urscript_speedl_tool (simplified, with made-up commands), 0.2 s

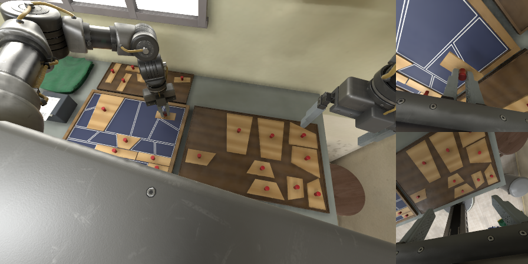R 295 342 180, -1 100 0, 93 1 -37, 110. L -136 614 404, 6 98 -19, 96 0 28, 15. Base. Camera 703, 0 89 46, 100 0 0

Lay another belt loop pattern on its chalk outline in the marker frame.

right: speedl(in_tool([0.000, 0.000, 0.000, 0.00, 0.00, 0.00]), a=5)
right: rq_move(0)
left: speedl(in_tool([-0.204, -0.095, 0.041, 0.00, -0.02, 0.03]), a=5)
left: rq_move(235)
set_base([0.000, 0.000, 0.00])
